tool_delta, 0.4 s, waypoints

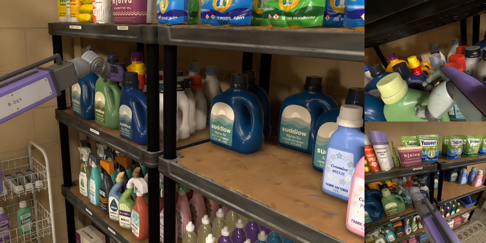R -302 247 1594, -30 58 75, 91 -6 41, 45, tips 15 17 122, 21 77 123, 4 78 123, -12 78 120, -28 80 107. Camera 467, 0 26 96, 100 -1 0

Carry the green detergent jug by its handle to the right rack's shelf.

R466508529501499500486t501507499i500495500m500498500r500498500l500498500
